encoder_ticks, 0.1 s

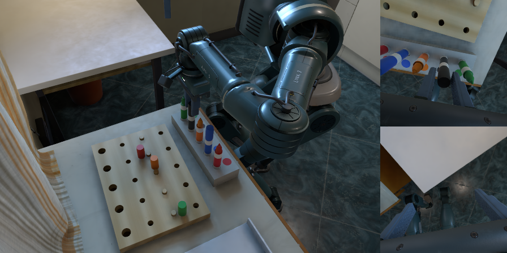R joints 108 51 -90 119 -73 97 -111, 372 -187 223, 0 0 -100, 0 -100 0, 110. L joints 96 66 -92 135 94 -91 90, 318 232 133, 0 0 -100, 36 -93 0, 28. Torso joints 247. Base. Camera 375 849 727, -6 -67 -74, -100 7 1
3281,2630,1027,3406,1221,3151,788,110,3135,2801,1004,3588,3118,1015,3076,28,247,0,0,2048

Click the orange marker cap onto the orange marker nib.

3281,2630,1027,3406,1220,3150,788,110,3162,2800,1029,3580,3160,987,3072,28,247,0,0,2048
